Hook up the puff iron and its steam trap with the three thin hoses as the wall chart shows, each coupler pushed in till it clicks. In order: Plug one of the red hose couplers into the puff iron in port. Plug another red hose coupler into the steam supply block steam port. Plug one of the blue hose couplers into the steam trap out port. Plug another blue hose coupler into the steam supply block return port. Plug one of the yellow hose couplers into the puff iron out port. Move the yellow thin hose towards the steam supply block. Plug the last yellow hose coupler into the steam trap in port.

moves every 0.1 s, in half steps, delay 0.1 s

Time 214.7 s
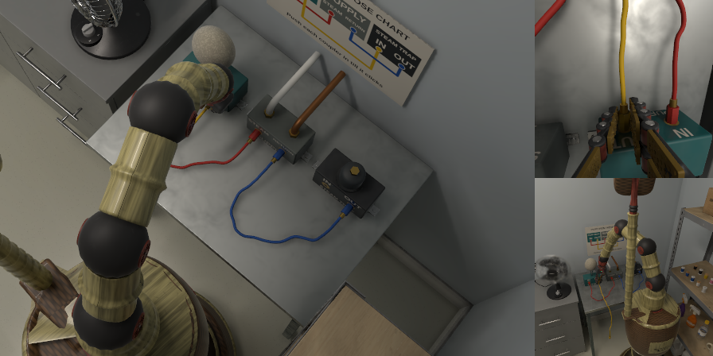C573 R488946438493597522423481561017e472792367

hold
hold
hold
hold
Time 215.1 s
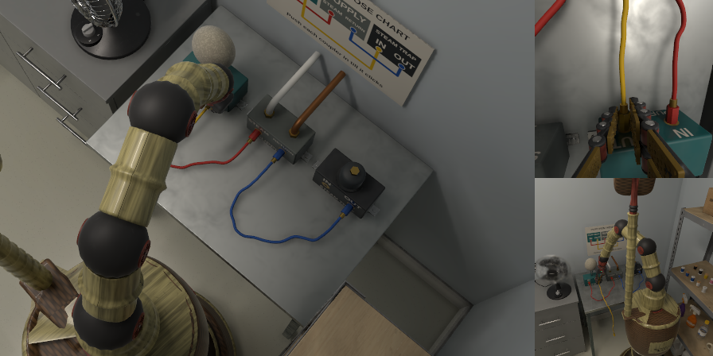C573 R488946438493597522423481561017e472792367

hold
hold
hold
hold
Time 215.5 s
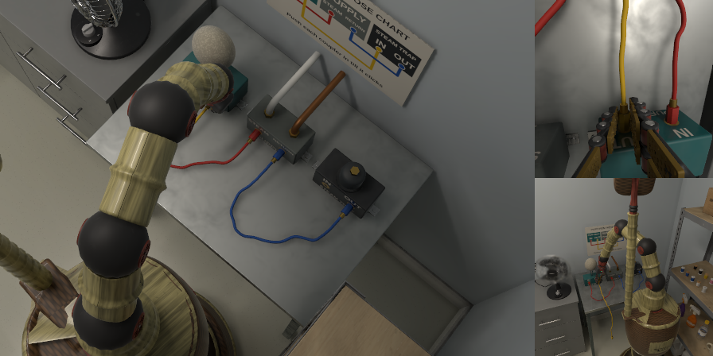C573 R488946438493597522423481561017e472792367

hold
hold
hold
hold
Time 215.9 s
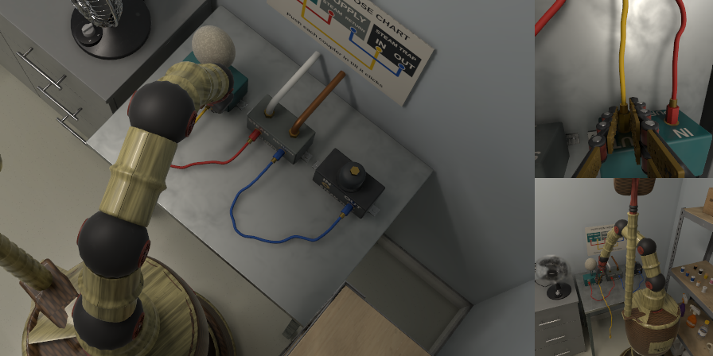C573 R488946438493597522423481561017e472792367

hold
hold
hold
hold
